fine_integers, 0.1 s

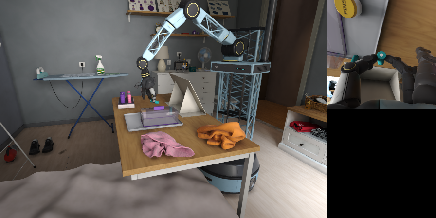R 678 -262 867, -25 3 -97, -20 -98 2, 18, tips 0 -22 176, 30 99 175, 0 20 178, -30 106 171. Base. Camera 1486 837 1223, -61 -73 -30, -77 64 0
67796,-26222,86734,-30935,3247,4056,1849,0,-2222,17561,3034,9891,17486,0,1957,17790,-3034,10623,17136,0,0,0

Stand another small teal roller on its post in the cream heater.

67867,-29977,89116,-31407,1955,1680,332,0,-1008,17115,3034,9795,17535,0,-41,16992,-3034,10584,17160,-1,0,2
